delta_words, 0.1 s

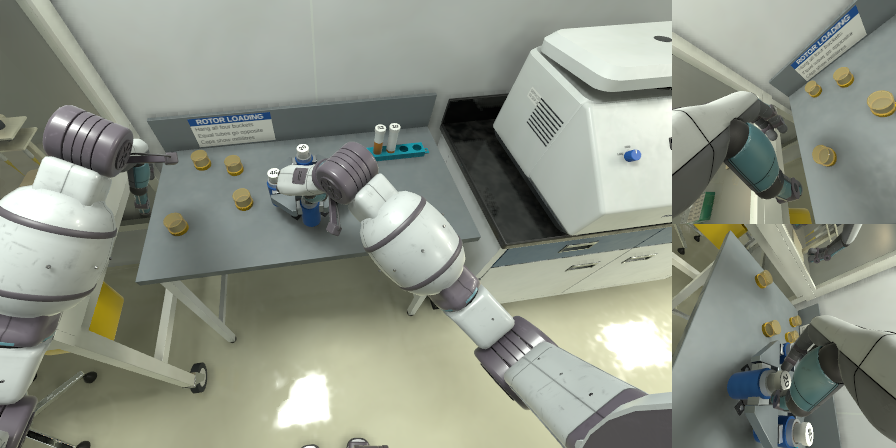R -72 591 495, 11 87 48, -96 -3 29, 20, tips 21 29 153, 23 84 155, 9 55 79. L -429 525 449, -24 97 -9, 34 0 -94, 82, tips 21 -9 153, 33 -112 155, 9 -109 154. Base. Camera 1499, 0 83 56, 100 0 0

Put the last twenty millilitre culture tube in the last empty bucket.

R right 4 up 21 cw 1 open 7t500496500i499507500m500498509 L left 15 down 24 away 26 tipaway 2 ccw 8 tipright 4 close 12t500497500i500510500m500505500 B500500500
